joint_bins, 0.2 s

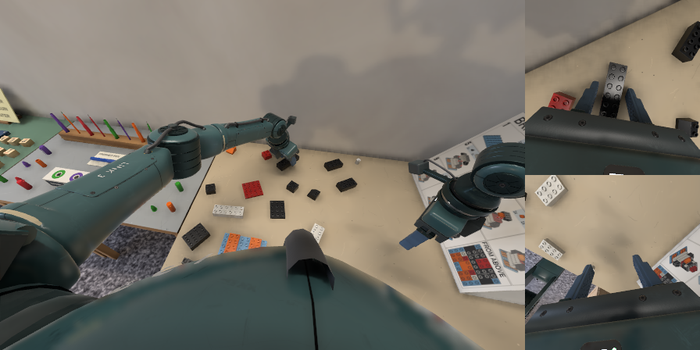R joints 107 72 -121 128 85 -75 7, 342 -290 151, 1 0 -100, 76 -65 1, 70. L joints 70 2 -93 36 83 -48 -4, 649 8 27, 31 -27 -91, -64 -77 1, 49. Torso joints 399. Base. Head 10 50. Camera 105 13 563, 63 11 -76, 17 -99 0

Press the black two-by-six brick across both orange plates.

128 128 128 128 128 128 128 162 127 126 129 124 128 129 125 113 128 128 128 128 128 128
